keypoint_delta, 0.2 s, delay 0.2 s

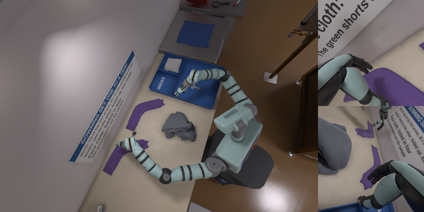R 66 1040 528, -4 100 8, -90 0 -43, 39, tips 12 14 104, 18 65 105, 3 65 106. L -361 1119 169, 1 100 0, 100 -1 -7, 71, tips 12 2 104, 18 -81 106, 3 -81 105. Base. Camera 1213, -9 92 39, 100 10 0

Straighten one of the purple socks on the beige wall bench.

R500500500504500502496500498t500500500i500500500m500499500 L491549496504500512495499486t500501500i500499500m501498500 B500500500
